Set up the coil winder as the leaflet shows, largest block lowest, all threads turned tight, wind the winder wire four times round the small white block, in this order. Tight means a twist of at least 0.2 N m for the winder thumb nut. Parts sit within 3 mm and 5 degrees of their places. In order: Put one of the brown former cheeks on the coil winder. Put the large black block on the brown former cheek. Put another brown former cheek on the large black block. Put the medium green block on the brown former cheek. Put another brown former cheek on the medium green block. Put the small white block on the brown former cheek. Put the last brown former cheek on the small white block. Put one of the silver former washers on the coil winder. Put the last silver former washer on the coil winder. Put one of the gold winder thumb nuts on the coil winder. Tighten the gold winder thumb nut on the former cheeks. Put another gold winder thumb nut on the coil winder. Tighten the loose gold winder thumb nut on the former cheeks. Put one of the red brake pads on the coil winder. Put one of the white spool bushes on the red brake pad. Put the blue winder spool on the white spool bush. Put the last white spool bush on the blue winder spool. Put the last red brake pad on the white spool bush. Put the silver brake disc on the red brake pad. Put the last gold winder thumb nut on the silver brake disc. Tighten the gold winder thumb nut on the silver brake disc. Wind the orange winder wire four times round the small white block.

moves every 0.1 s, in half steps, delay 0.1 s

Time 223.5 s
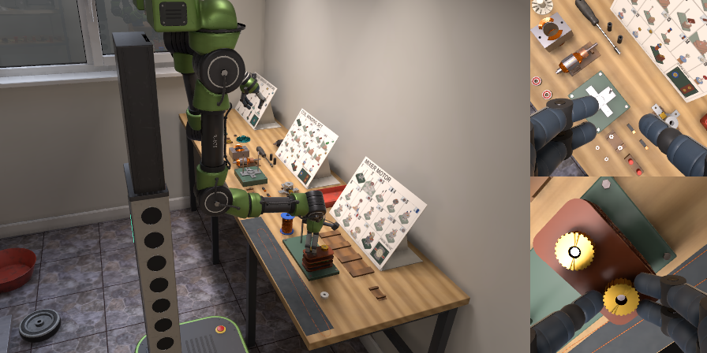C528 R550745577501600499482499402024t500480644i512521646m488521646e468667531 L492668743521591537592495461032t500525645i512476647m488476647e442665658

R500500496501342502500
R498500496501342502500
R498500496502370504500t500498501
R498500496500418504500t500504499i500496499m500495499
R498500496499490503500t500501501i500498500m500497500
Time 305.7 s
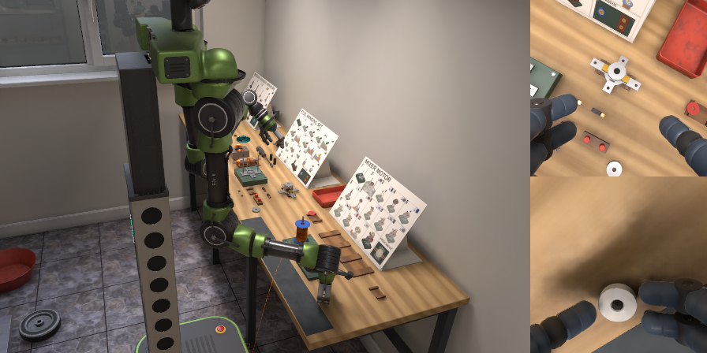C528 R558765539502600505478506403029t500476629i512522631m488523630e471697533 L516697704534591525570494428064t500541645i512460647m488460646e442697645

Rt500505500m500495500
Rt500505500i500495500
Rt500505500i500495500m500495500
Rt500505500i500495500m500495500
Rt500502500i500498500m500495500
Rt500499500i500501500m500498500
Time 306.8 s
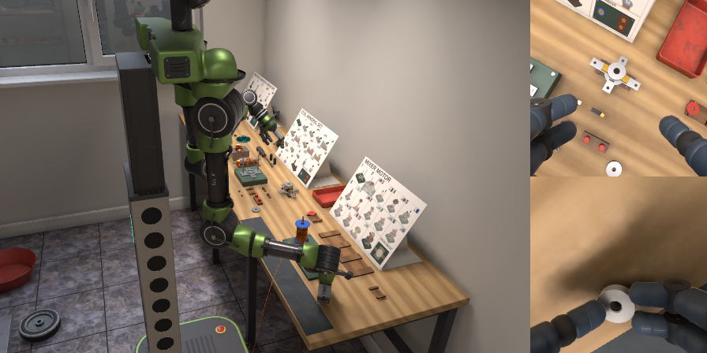C528 R558765539502600505478506403016t500483629i512516631m488516631e471697533 L516697704534591525570494428064t500541645i512460647m488460646e442697645

R500482500501498502500
R498460505501494502500
R495438530503486501500
R489428556503476501500
R481426584504470500500m500498499
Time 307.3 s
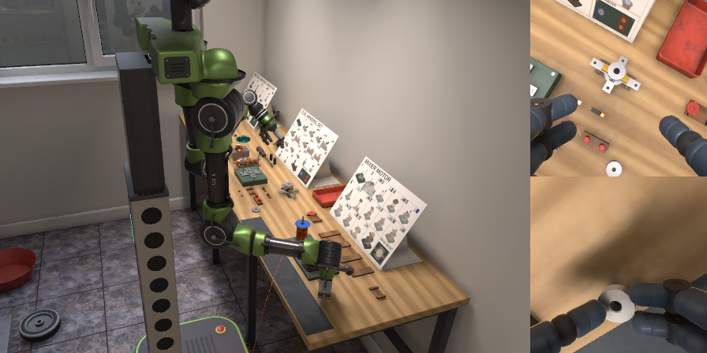C528 R558760540501600506481506402016t500483630i512516631m488516631e471697533 L516697704534591525570494428064t500541645i512460647m488460646e442697645

R478430600505466502500t500504498i500497499
R474434611505466502500m500497499
R475438615505468502500
R475442619505468502500
R475446619505468502500
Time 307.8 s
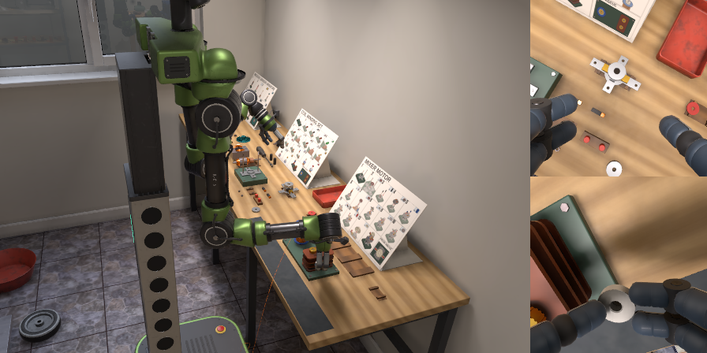C528 R554746560499600508503508400016t500483630i512515631m488516631e470697533 L516697704534591525570494428064t500541645i512460647m488460646e442697645

R476448621506468503500
R474450622506468503500
R475452624506468503500
R473454625506468503500
R474458627506466503500
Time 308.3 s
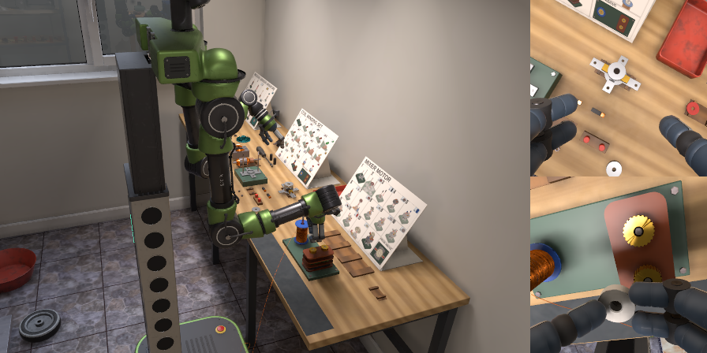C528 R549735585496599510525511404016t500483630i512515631m488516631e476697534 L516697704534591525570494428064t500541645i512460647m488460646e442697645

R474462622506464503500
R477472607505466504500
R481486584505468504500
R489504553504478503500
R493518526504486503500
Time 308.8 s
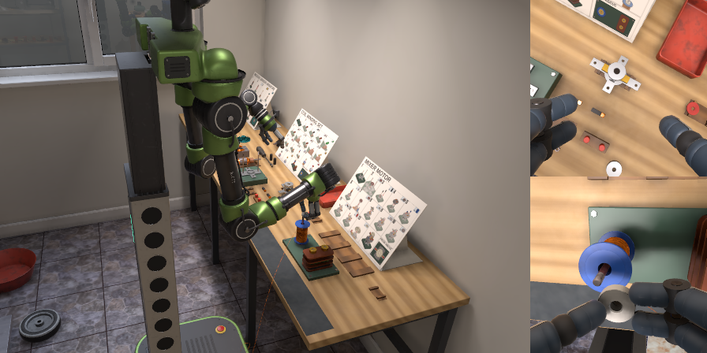C528 R544728609491599511546514412016t500483630i512515631m488516631e486696541 L516697704534591525570494428064t500541645i512460647m488460646e442697645

R497518508503494501500
hold
hold
hold
hold
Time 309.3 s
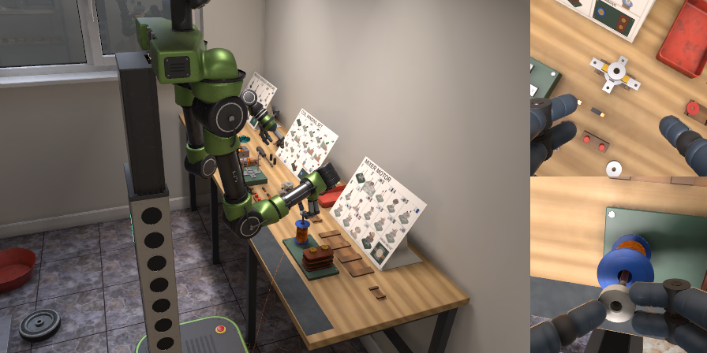C528 R543730612489599512551515416016t500483630i512515631m488516631e488696542 L516697704534591525570494428064t500541645i512460647m488460646e442697644

R500504496
R498508496
R498512496
R498512496
R498514496
R501514497
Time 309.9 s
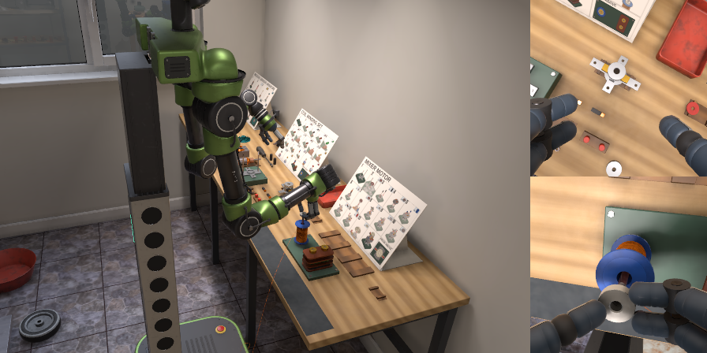C528 R543732612489599512551515416016t500483630i512515631m488516631e488696542 L516697704534591525570494428064t500541645i512460647m488460646e442697645

R501512497
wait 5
R498500496
hold
hold
hold
R498514496
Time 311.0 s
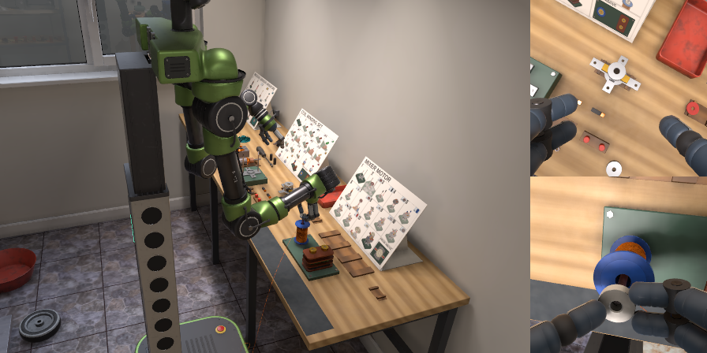C528 R543733612489599512551515416016t500483630i512515631m488516631e487696542 L516697704534591525570494428064t500541645i512460647m488460646e442697645

R498526496
R498532496
R499530498
R499522498
hold
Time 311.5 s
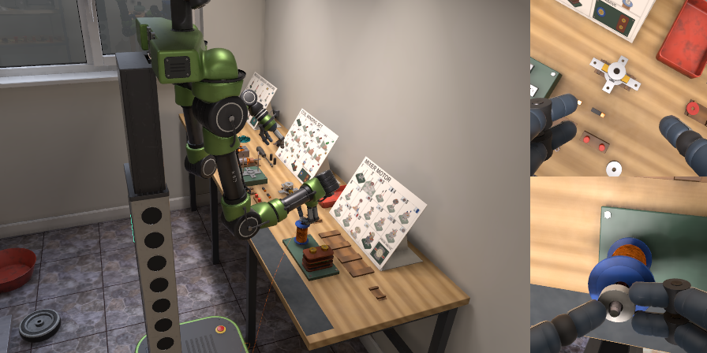C528 R543737612489599512551515416016t500483630i512515631m488516631e487696542 L516697704534591525570494428064t500541645i512460647m488460646e442697645

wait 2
R500502496
hold
R500504496
R498506496
R499510498
R499512498
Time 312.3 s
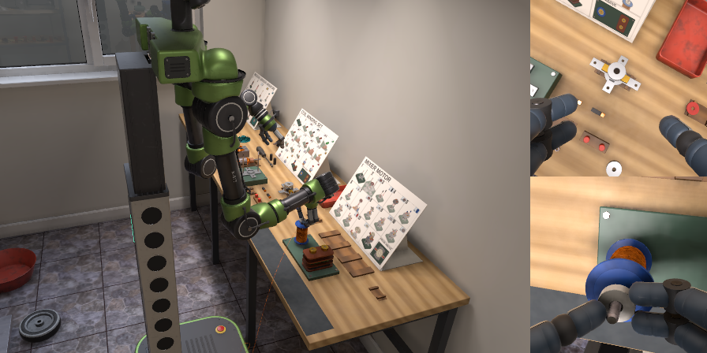C528 R543739612489599512551515416016t500483629i512515631m488516631e487696542 L516697704534591525570494428064t500541645i512460647m488460646e442697645

R499512498
R498512496
hold
hold
hold
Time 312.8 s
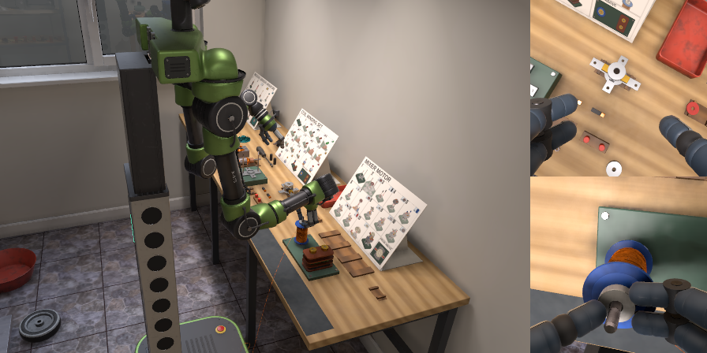C528 R543741612489599512551515416016t500483629i512516631m488516631e487696542 L516697704534591525570494428064t500541645i512460647m488460646e442697645

hold
Rt500502499i500498499m500498499
Rt500499500i500499500m500499500
Rt500498500i500502500m500502500
Rt500497500i500503500m500503500
R501502497t500496500i500505500m500505500
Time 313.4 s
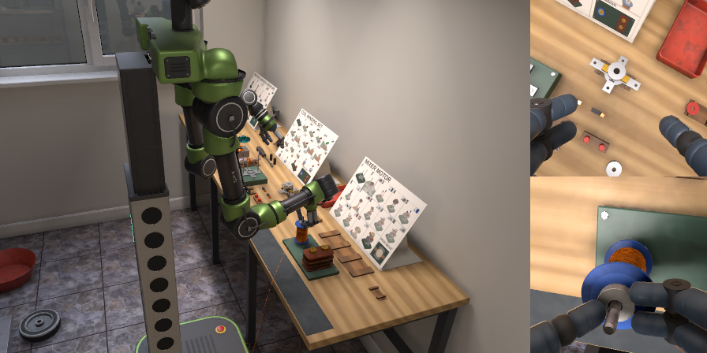C528 R543741612489599512551515416017t500482629i512516631m488516631e486696541 L516697704534591525570494428064t500541645i512460647m488460646e442697645

Rt500495500i500506500m500506500
hold
hold
hold
hold
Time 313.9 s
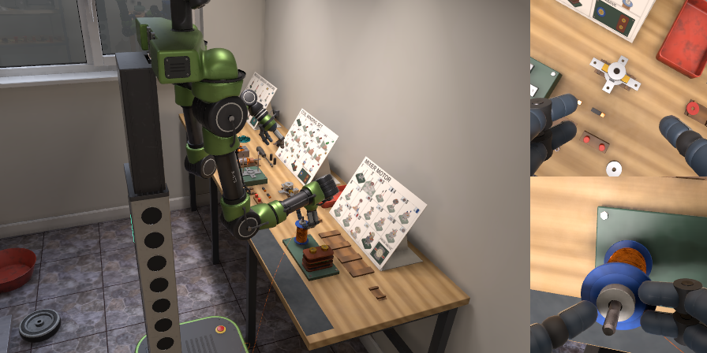C528 R543741612489599512551515416029t500476630i512522631m488523631e487696542 L516697704534591525570494428064t500541645i512460647m488460646e442697645

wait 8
R499482498
R499460498t500497500i500503500m500503500
R501434506500506500500
R505428518499514498500
R513452550499524498500
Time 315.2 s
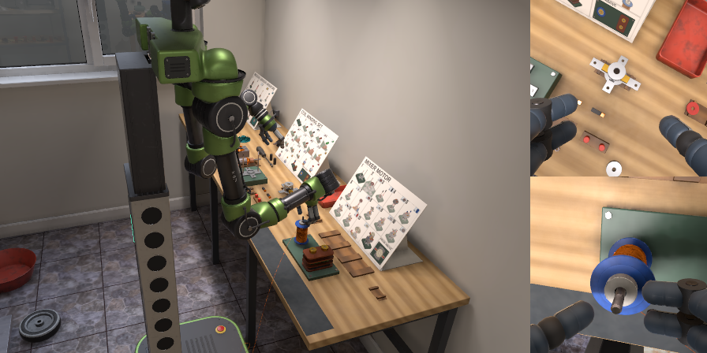C528 R543734613490599512550515415034t500474630i512525631m488525631e487696542 L516697704534591525570494428064t500541645i512460647m488460646e442697645

R522488581496534497500
R527524603496538497500
R530544613495538496500
R529556616497538495500
R528562614497536495500
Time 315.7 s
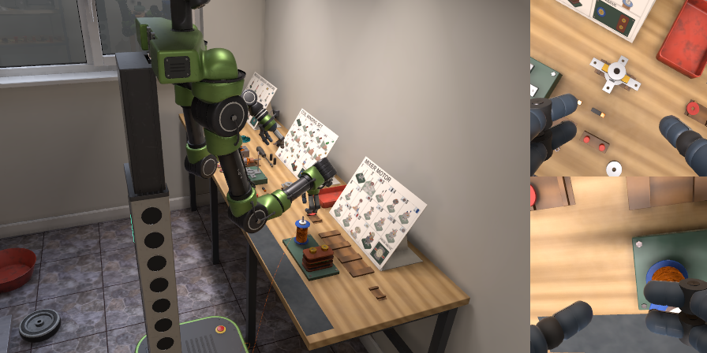C528 R548734630494599510530512405035t500473630i512525631m488526631e492694548 L516697704534591525570494428064t500541645i512460647m488460646e442697645

R529566611498536496500
R528568609498534496500
R528572609498534496500
R527574608497536495500
R527574599495536496500
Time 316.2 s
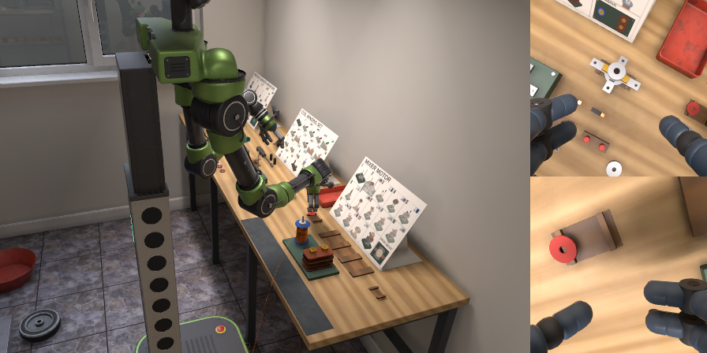C528 R555748654497600508506509401035t500473630i512525631m488526631e500689562 L516697704534591525570494428064t500541645i512460647m488460646e442697644

R522570585496534497500
R516558561498528496500
R509542538498522496500
R504526516
hold
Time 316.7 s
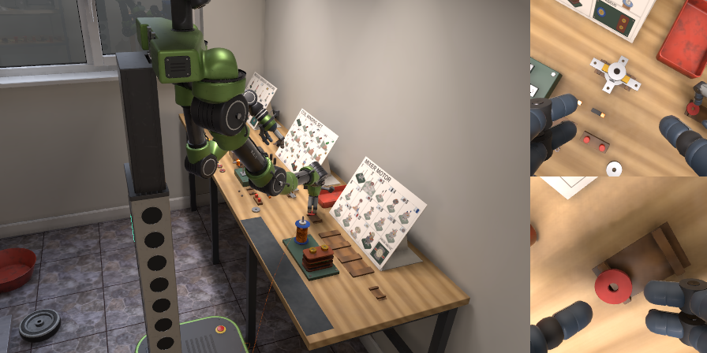C528 R559760669500600506485505401035t500473630i512525631m488526631e508678579 L516697704534591525570494428064t500541645i512460647m488460646e442697644

R498504496502502499500
hold
hold
hold
hold
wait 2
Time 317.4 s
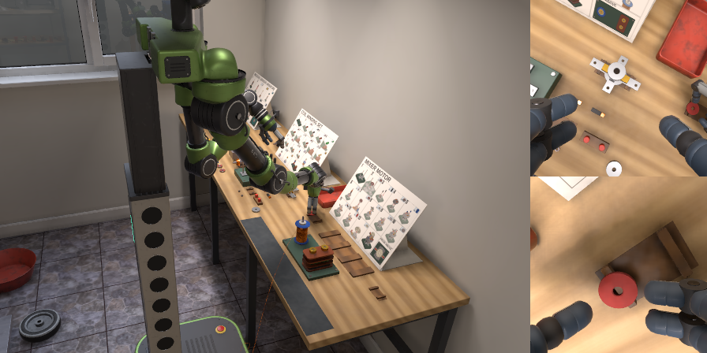C528 R559761669501600506484506402035t500473630i512525631m488526631e508677580 L516697704534591525570494428064t500541645i512460647m488460646e442697644

R497498495
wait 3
R498514496
R498526496
R496532497
R495528496
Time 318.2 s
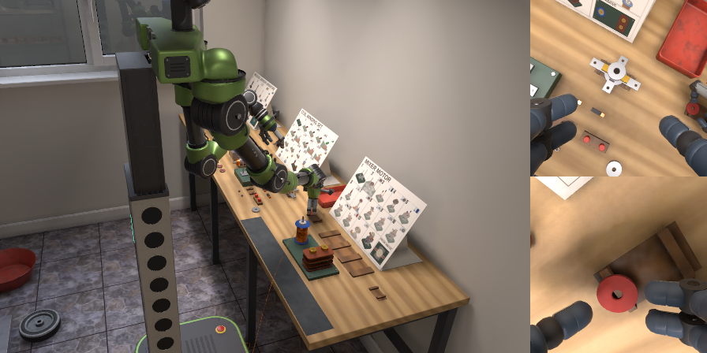C528 R559763669501600506484506401035t500473630i512525631m488526631e509676581 L516697704534591525570494428064t500541645i512460647m488460646e442697644

R495520494
hold
hold
R497498495500500500500t500504500i500495500m500495500
Rt500505500
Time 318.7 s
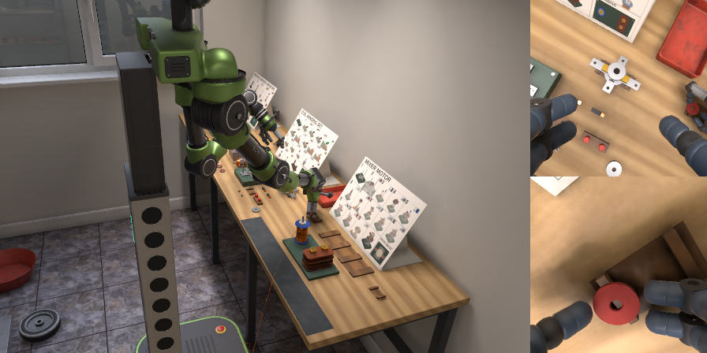C528 R559766669501600506484506402035t500473630i512525631m488526631e510673583 L516697704534591525570494428064t500541645i512460647m488460646e442697644

Rt500505500i500494500m500494500
Rt500505500i500494500m500494500
Rt500505500i500494500m500494500
Rt500505500i500494500m500494500
Rt500501500i500499499m500498499
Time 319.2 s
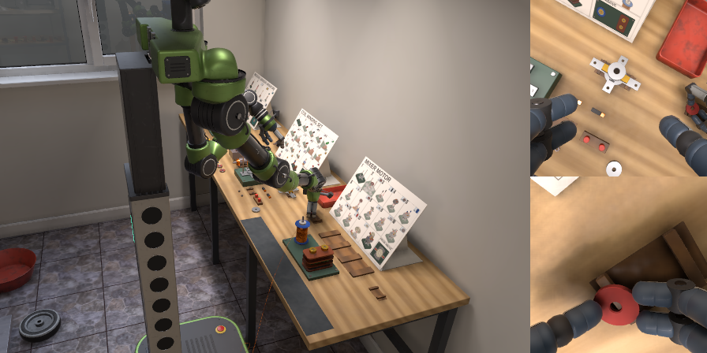C528 R559766669501600506484506401021t500480630i512518631m488519632e510673584 L516697704534591525570494428064t500541645i512460647m488460646e442697644

Rt500503498i500498498m500497498
R497498495t500504497i500498498m500496497
Rt500503498m500497498
hold
hold
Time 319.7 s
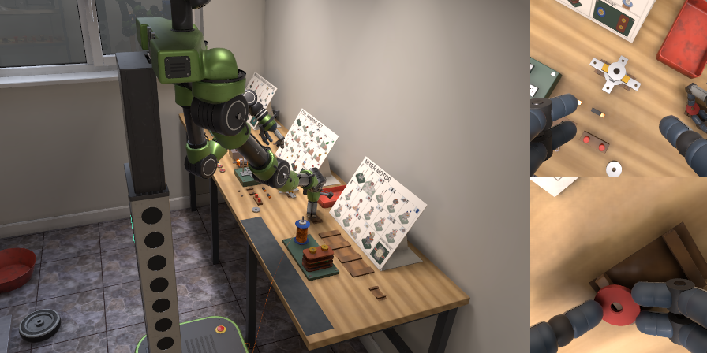C528 R559767669501600506484506401021t500480630i512517631m488519631e510673584 L516697704534591525570494428064t500541645i512460647m488460646e442697644

R497478495500498500500
R497460490500496500500
R491436471500486500500
R485424445500478500500
R478418419500470500500t500504498
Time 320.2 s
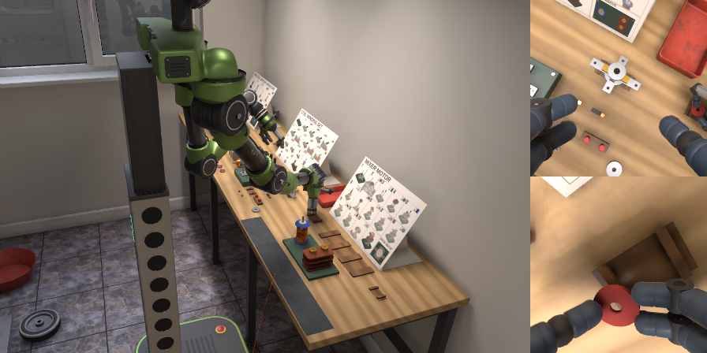C528 R558760668501600506488506401020t500480630i512517630m488518631e508677580 L516697704534591525570494428064t500541645i512460647m488460646e442697644

R475420400501466502500
R472426391499464503500
R472432386499464503500
R471438384499464503500
R467442382499466503500
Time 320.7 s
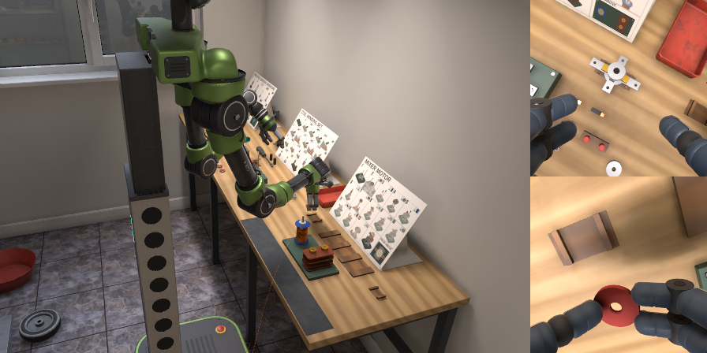C528 R553744648499600506511506401020t500480630i512517630m488518631e499689562 L516697704534591525569494428064t500541645i512460647m488460646e442697644

R468444379499464503500
R468446379498464501500
R468450379498462501500
R469458381496462502500
R474472399497462504500
